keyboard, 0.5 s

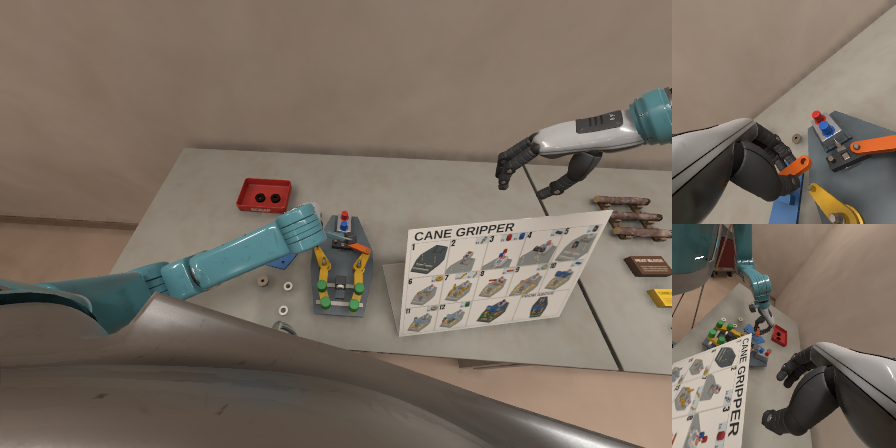R 317 313 276, 0 100 1, -89 0 45, 44, tips 15 17 124, 24 76 125, 7 76 125. L -55 542 318, 1 100 0, 13 -1 -99, 12, tips 15 -32 124, 25 -59 126, 7 -60 125. Base. Head 16 57. Camera 1425, 0 84 54, 100 0 0

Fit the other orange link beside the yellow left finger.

R> x1 L> d23 f19 s5 q10 x12 thumb 2 -1 0
